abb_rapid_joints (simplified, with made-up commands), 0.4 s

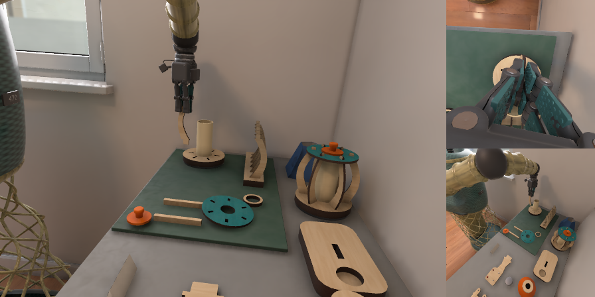R joints 114 1 72 98 -67 -71 -66, 589 262 198, 0 0 -100, 42 91 0, 5. Torso joints 600. Camera 624 -708 389, 11 94 -32, 99 -9 7
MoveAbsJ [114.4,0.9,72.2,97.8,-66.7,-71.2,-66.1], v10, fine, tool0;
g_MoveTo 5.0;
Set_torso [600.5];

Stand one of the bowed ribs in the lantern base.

MoveAbsJ [112.4,1.1,72.2,99.0,-69.2,-70.9,-75.1], v60, fine, tool0;
g_MoveTo 0.0;
Set_torso [601.3];
